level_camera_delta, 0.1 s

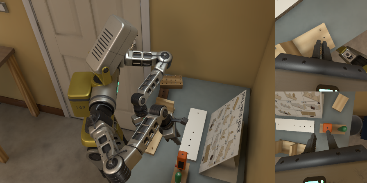R 123 1127 765, 42 91 -2, -4 0 -100, 31. L -22 1318 946, 16 95 -28, -90 2 -44, 6. Base. Camera 1445, -4 73 69, 100 5 0

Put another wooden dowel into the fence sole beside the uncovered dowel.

R500500500 L495536478495506499494 B500500500
